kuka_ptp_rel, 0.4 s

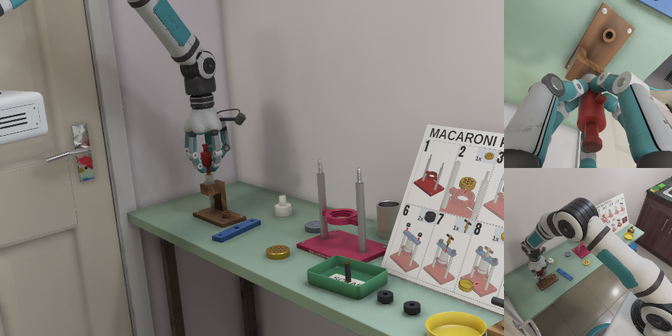R joints -2 57 83 0 39 -145, 667 19 135, 0 0 -100, -84 55 0, 23, tips 0 -14 146, 16 -6 146, 14 19 146, -13 18 146, -16 -5 146. Torso joints 869. Camera -460 -1169 542, 71 66 -25, 66 -75 -9

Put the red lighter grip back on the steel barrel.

PTP_REL {A1 -0.06, A2 1.04, A3 -0.48, A4 -0.13, A5 -0.42, A6 -7.91}
GRIP(8.6)
